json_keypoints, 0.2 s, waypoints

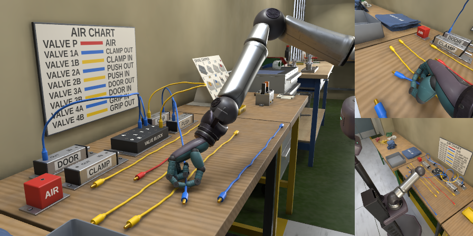R 486 450 5, -24 42 -87, 87 49 0, 0, tips 18 37 107, 19 52 108, 7 44 64, -10 41 58, -21 41 52. Base. Camera 167 1091 366, 45 -86 -24, -89 -46 -2
{"arm": {"points": [514.1, 399.3, 109.9, 477.1, 445.4, 5.0, 494.5, 455.1, 5.0], "thumb": [17.8, 37.4, 106.6], "index": [19.0, 51.9, 108.0], "middle": [6.6, 43.6, 64.0], "ring": [-9.5, 41.0, 57.6], "little": [-21.4, 40.6, 52.0]}, "base": [0.0, 0.0, 0.000]}

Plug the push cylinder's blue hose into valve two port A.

{"arm": {"points": [512.6, 399.1, 115.6, 475.7, 445.7, 10.9, 493.9, 455.6, 10.9], "thumb": [19.3, 51.4, 97.6], "index": [22.1, 39.4, 98.5], "middle": [6.5, 44.5, 63.4], "ring": [-10.5, 41.4, 56.2], "little": [-21.4, 41.5, 51.1]}, "base": [0.2, 0.1, 0.000]}
